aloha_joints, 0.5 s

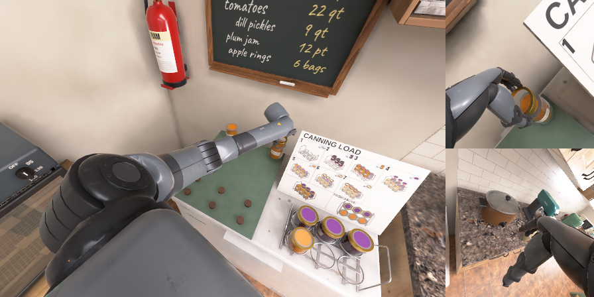R joints 75 134 -76 115 -90 57 -140, 429 -500 443, 2 -1 -100, 82 -57 2, 96, tips 17 -13 122, 29 106 123, 6 107 125, -18 107 121. L joints 44 22 -29 56 27 -53 21, 752 216 142, -1 1 -100, -100 7 1, 66, tips 17 -5 124, 27 -87 125, 6 -88 124, -13 -42 57. Torso joints 838. Base. Camera 110 50 740, 51 43 -75, 65 -76 0
[0.770, 0.388, -0.512, 0.972, 0.463, -0.932, 0.368, 0.69, 0.017, -0.005, 0.124, 0.027, -0.087, 0.125, 0.006, -0.088, 0.124, -0.013, -0.042, 0.057, 1.310, 2.343, -1.328, 2.005, -1.574, 0.995, -2.437, 1.00, 0.017, -0.013, 0.122, 0.029, 0.106, 0.123, 0.006, 0.107, 0.125, -0.018, 0.107, 0.121, 0.838, 0.000, 0.000, 0.000]

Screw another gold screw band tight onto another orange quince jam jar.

[0.772, 0.354, -0.531, 0.896, 0.447, -0.867, 0.374, 0.53, 0.018, -0.021, 0.122, 0.026, -0.079, 0.125, 0.006, -0.080, 0.123, -0.013, -0.042, 0.057, 1.310, 2.344, -1.329, 2.005, -1.574, 0.995, -2.438, 1.00, 0.017, -0.013, 0.122, 0.029, 0.106, 0.124, 0.006, 0.107, 0.125, -0.018, 0.107, 0.121, 0.838, 0.000, 0.000, 0.000]
